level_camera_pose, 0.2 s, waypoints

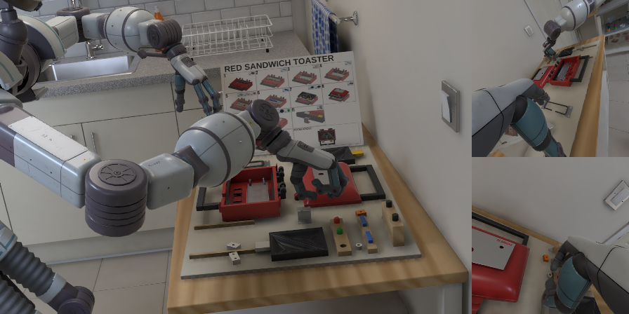R 132 696 1483, 10 99 -4, 95 -11 -31, 11, tips 24 35 133, 26 79 135, 8 54 93. L -189 575 1959, 0 100 0, -73 0 68, 119, tips 22 14 152, 30 -130 154, 6 -130 154. Base. Camera 754, -4 35 93, 99 11 0
R533674621510599496595489469011t500500500i500500500m500500500 L453644740500600500427500568119t500500500i500500500m500500500 B500500500

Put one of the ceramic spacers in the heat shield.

R538676617510599496593489466008t500502499i500498500m500500499
